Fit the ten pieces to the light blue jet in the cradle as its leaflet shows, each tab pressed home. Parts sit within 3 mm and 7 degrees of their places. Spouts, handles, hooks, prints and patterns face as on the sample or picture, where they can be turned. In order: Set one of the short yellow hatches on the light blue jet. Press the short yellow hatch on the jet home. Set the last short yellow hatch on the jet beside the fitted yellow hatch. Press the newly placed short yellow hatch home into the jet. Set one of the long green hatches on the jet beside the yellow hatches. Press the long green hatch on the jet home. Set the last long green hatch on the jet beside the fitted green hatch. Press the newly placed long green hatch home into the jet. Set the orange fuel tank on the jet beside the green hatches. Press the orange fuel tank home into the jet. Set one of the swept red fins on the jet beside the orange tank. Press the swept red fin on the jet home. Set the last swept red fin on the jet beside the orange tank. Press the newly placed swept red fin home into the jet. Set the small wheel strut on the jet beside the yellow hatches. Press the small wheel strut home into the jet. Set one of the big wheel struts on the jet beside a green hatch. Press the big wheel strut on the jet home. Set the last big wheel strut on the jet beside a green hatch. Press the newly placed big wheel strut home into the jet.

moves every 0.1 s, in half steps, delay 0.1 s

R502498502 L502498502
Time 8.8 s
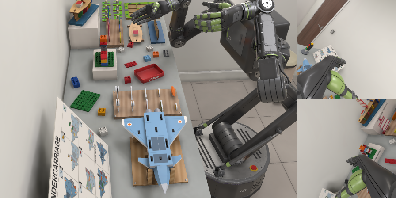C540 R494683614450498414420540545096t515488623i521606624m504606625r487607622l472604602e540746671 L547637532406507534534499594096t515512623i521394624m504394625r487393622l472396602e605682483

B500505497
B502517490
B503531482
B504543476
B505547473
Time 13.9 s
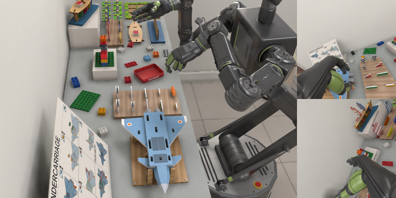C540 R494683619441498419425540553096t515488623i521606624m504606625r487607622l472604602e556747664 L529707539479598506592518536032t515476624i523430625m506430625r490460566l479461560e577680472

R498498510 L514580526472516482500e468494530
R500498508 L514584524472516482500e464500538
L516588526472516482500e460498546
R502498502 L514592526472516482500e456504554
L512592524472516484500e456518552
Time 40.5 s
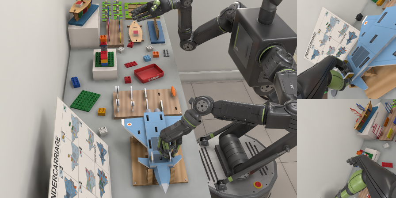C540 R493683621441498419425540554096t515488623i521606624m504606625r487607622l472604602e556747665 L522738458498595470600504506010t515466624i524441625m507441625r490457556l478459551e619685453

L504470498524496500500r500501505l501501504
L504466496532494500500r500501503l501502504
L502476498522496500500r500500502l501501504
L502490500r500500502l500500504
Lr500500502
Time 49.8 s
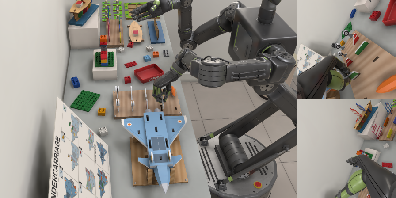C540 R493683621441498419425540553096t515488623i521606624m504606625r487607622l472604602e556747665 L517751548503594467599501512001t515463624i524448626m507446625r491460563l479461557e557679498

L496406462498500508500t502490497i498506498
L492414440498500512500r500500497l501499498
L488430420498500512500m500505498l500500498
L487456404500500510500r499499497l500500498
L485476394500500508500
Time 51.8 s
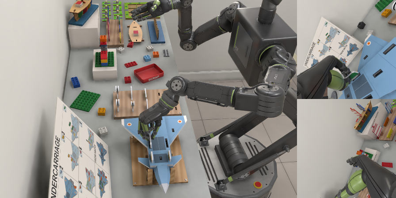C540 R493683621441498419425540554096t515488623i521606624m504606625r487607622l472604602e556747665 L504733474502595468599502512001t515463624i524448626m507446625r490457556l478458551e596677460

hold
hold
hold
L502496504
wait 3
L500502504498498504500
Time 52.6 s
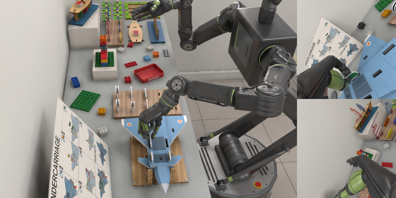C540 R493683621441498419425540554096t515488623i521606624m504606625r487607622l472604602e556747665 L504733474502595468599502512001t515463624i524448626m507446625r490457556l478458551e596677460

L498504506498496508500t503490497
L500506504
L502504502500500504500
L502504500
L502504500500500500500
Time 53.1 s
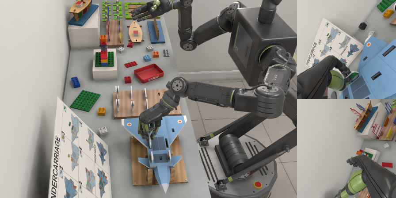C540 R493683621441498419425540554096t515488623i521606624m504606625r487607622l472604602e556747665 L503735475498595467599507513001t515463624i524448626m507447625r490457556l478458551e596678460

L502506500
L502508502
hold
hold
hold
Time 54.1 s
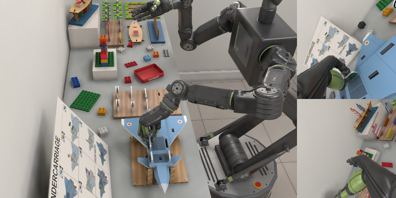C540 R494683621441498419425540554096t515488623i521606624m504606625r487607622l472604602e556747665 L503738475498595467599506513001t516463624i524448626m507447625r490457556l478458551e595679460

L502502500
L502494500
L502490500
hold
hold
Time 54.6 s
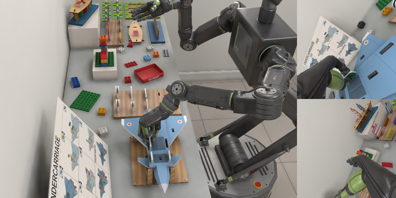C540 R493683621441498419425540554096t515488623i521606624m504606625r487607622l472604602e556747665 L503738474498595467599506513001t517463624i524448626m507447625r490457556l478458551e595679460

L502496502
hold
Lt500492497i499504498m499503498
L502498500t500497499i500501499m500501499
L502500500t500501500i500499500m500499500
Lt500503500i500497500m500497500
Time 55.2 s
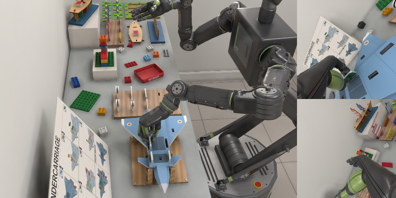C540 R493683621441498419425540554096t515488623i521606624m504606625r487607622l472604602e556747665 L503738474498595467599506513003t516464624i524447626m507446625r490457556l478458551e595679460

L502496502t500505500i500495500m500495500
L500488500506500500500t499507500i500490500m500492500r500500503l500501504
L502480498514502500500t499503500i500493500m500494500r500501504l500501503
L504472496526502498500t499500500r500502507l501502506
L504468496532502498500l500501503
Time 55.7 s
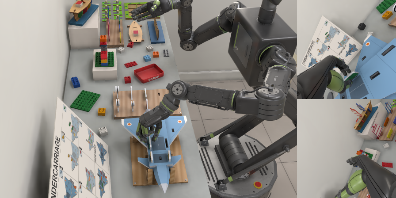C540 R493683621441498419425540554096t515488623i521606624m504606625r487607622l472604602e556747665 L504736474499597474599505513017t516470624i524438626m506438625r490458559l478459554e597679460

L502476496522502498500r500499503l500500503
L502490500510502500500r500500502l500500502
Lr500500502
L502498502
Lt500496501i500506500m500504501r500501501l501501501
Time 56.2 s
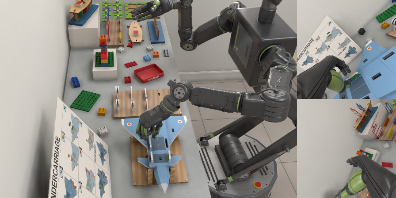C540 R493683621441498419425540554096t515488623i521606624m504606625r487607622l472604602e556747665 L504733474499599488599502512016t515469624i524438626m506438625r490459565l478460558e600679458

L508496498508500500500r500501501
L514496496516502498500t500496500i500506500m500505500
L512498496512502498500t500494500i500506500m500506500
Lt500494500i500506500m500506500
L502500502t500495500m500506500
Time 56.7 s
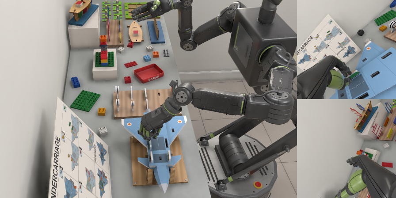C540 R494683621441498419425540554096t515488623i521606624m504606625r487607622l472604602e556747665 L506733474500600496599501511003t515463625i524446626m506445626r490460566l479461559e602680457

Lt500497499i499503499m500502499
Lt500493497i499504498m500504498r500500499l500499499
Lt501488496i498506498m499505497r500500497l500500498
Lt501490497i499505498m499505498l501500497
Lt500497499i499502499m500502499r500500497l501500497
Lm500501500r500500497
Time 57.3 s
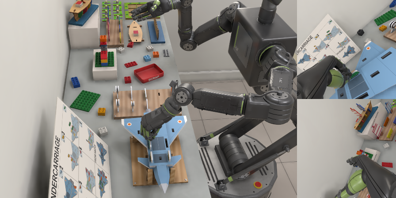C540 R493683621441498419425540554096t515488623i521606624m504606625r487607622l472604602e556747665 L506733474500600496599501511000t515457624i524450625m506449625r490460564l479461557e602680457

L500500502l500499498
L498504500r500499498
L500512500t501496499m500502499
L502522502
L504532500
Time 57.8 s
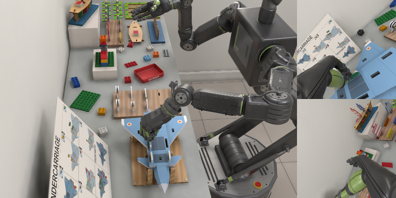C540 R493683621441498419425540554096t515488623i521606624m504606625r487607622l472604602e556747665 L505733474499600496599501511000t515458624i523450625m506449625r490459560l479460554e602681457

L506538500
L508540500
L508538500i501498501
L508522498t501495498
L508508498
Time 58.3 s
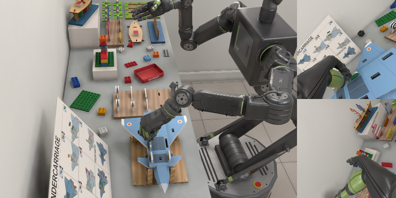C540 R494683621441497419425540553096t515488623i521606624m504606625r487607622l472604602e556747665 L504734474497600496599504511000t514460624i522453624m506450624r491459560l479460554e602681457

L506506500
L504506502500500498500t501496499
hold
hold
L502484504t500498499i501498501m500500499r499499501l500500501
L500466510498500500500t500504499i501492501m500494500r500500502l500500502e498482504
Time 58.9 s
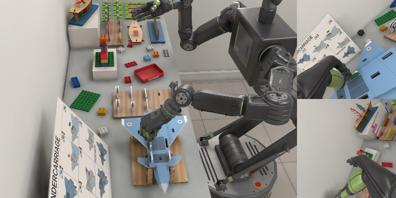C540 R493683621441498419425540554096t515488623i521606624m504606625r487607622l472604602e556747665 L505734474499600496599502511000t514459624i523451625m506450625r491459560l479460554e602681457

L498462538t500510500i502486501m500489500r500502503l500501504
L498474572496500504500t500512501i500487500m500488501r500502503l500501504
L495490596494500508500r500500502
L495502606494500510500r500500502
L497512612492500510500t501501500i499500500r500499501e450484528
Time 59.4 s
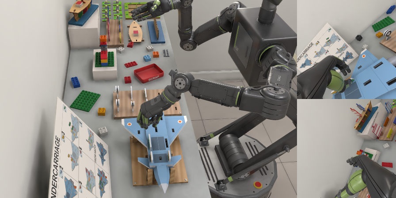C540 R493683621441498419425540554096t515488623i521606624m504606625r487607622l472604602e556747665 L504728487496600493599505511018t514470624i524436626m506437625r490461564l478461559e598677459

L495514612490500512500r500499501
L495514612488498512500r500499501
L495514612488498510500
L495514612488498504500
L495514610488498500500
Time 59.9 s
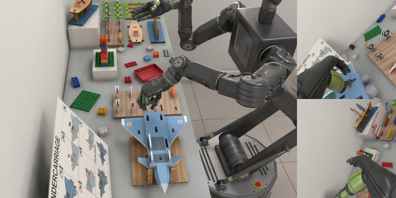C540 R493683621441498419426540554096t515488623i521606624m504606625r487607622l472604602e556747665 L502732519487597482598516511020t515471624i523436626m506436625r490460566l478461559e577673474

L493516610488498496500e419486592
L493516610488498492500
L493516610490500488500
L493518608490500488500
L493526604492500488500
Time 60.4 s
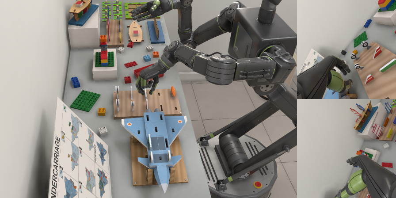C540 R493683621441498419426540554096t515488623i521606624m504606625r487607622l472604602e556747665 L500737545493596472599511511020t515471624i523436626m506436625r490460566l478461559e561672495

L495538596494500488500
L496552576496500490500
L498560554496500494500
L500560528
L502552510500500500500
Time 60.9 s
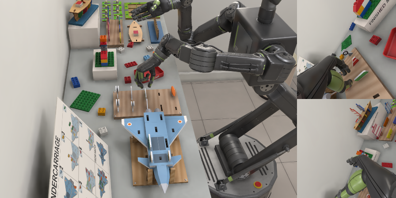C540 R493683621441498419426540554096t515488623i521606624m504606625r487607622l472604602e556747665 L498749568503594466599501511020t515471624i523436626m506436625r490460566l478461559e551679520

L502538500
L502524498
L502510498
hold
hold
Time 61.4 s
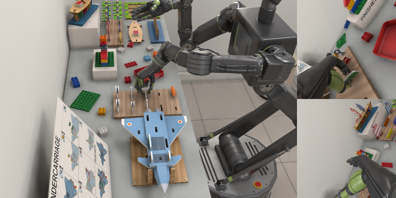C540 R493683621441498419425540553096t515488623i521606624m504606625r487607622l472604602e556747665 L498758569503594466599501512020t515471624i523436626m506436625r490460566l478461559e550685523

L502498498
hold
hold
L502498498
L502500496
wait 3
L504496500t500495500i500505500m500505500
L506496502
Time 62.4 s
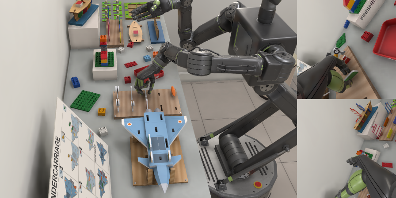C540 R493683621441498419425540553096t515488623i521606624m504606625r487607622l472604602e556747665 L498759569503594466599501512019t515470624i523436626m506436625r490460566l478461559e550685522

L506498502i500506500m500505500
Lt500496500i500506500m500505500
Lt500496500i500506500m500505500
Lt500496500i500506500m500505500
Lt500495500i500503500m500505500
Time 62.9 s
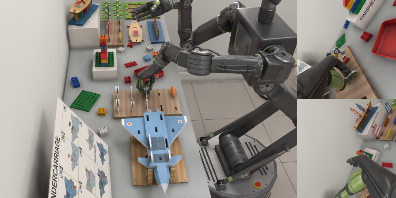C540 R493683621441498419425540553096t515488623i521606624m504606625r487607622l472604602e556747665 L499759569503594466599501512004t515464625i524445626m506445626r490460566l478461559e550685523

Lt500496499i500503499m500501499
L502488498t500492497i499505498m500502498r500500498l501500498
L504474498t501488495i498507497m499504497r500500497
L504452496t501489496l501499497
L504434490t501489496i498508497m500506497r500500497
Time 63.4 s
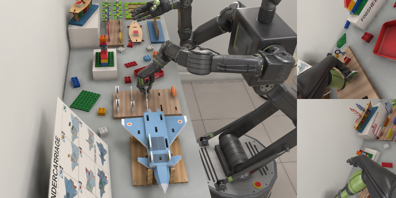C540 R493683621441498419426540553096t515488623i521606624m504606625r487607622l472604602e556747665 L499756569503594466599501512001t515462624i524446626m506446625r490460564l479461558e550683522

L506418476500500504500r500500497l500500498
L510412460500500508500l500500498
L516422438500500510500r500500497l500500498
L520438418500500512500
L523460406500500512500r500499497l500499498
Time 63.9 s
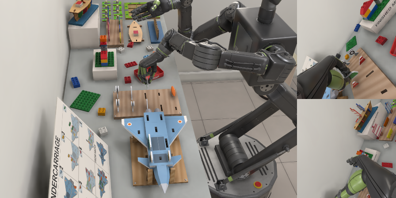C540 R493683621441497419425540553096t515488623i521606624m504606625r487607622l472604602e556747665 L501735559497594466599507511001t515462624i524447626m507446625r491460560l479460554e557669507

L525478400500500512500
L527488396500500510500
L527490396500500508500t502489497r499499498l500499498
L527492396
L525492394
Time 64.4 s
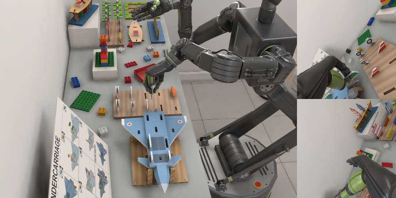C540 R493683621441498419425540553096t515488623i521606624m504606625r487607622l472604602e556747665 L507730535488593466598517511001t515462624i524447626m507446625r490459557l479459552e568667487

L525490394500500496500
L523490396500500492500
L523490396500500490500
L523492398500500490500
L523492398500500490500
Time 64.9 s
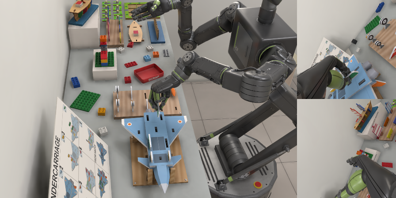C540 R493683621441498419425540553096t515488623i521606624m504606625r487607622l472604602e556747665 L513728504492594467599512511001t515462624i524447626m507446625r490458556l478458551e592671464

L523494398500500490500
L521498406500500492500
L518504420500500494500e552516478
L516512440
L512518458500500498500
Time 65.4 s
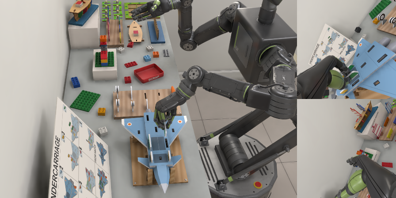C540 R493683621441498419425540553096t515488623i521606624m504606625r487607622l472604602e556747665 L518728481499595468599505510001t515462624i524447626m507446625r490458556l478458551e606675457

L506522478t503488496r500499500
L502520494
L502510502
hold
hold
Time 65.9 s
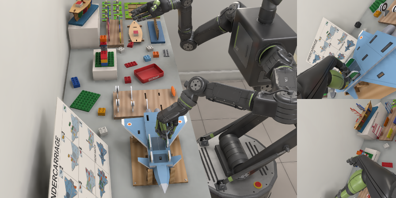C540 R493683621441498419426540554096t515488623i521606624m504606625r487607622l472604602e556747665 L520734475500595468599504510000t516462624i524447626m507446625r490457556l478458551e610678455

hold
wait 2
L500498504
hold
hold
L502496502
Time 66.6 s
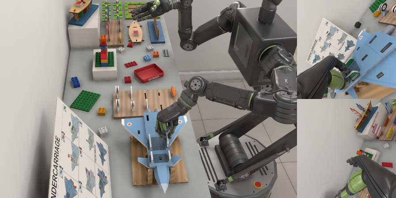C540 R493683621441498419425540554096t515488623i521606624m504606625r487607622l472604602e556747665 L520733475500595468599504510000t516462624i524447626m507446625r490457556l478458551e609678455

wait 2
L502502502500498500500
L502506504
L502506504
L502506502
L502506502
